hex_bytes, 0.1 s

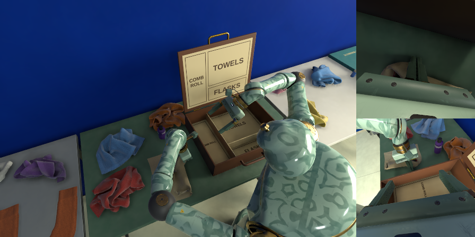R 143 723 606, -74 64 -22, -29 0 96, 110. L 5 909 527, 23 97 10, 38 1 -93, 2. Base. Camera 924, -3 75 66, 100 5 0

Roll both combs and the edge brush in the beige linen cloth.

8008008008008008000038077FB7E7800800800FFC800800800
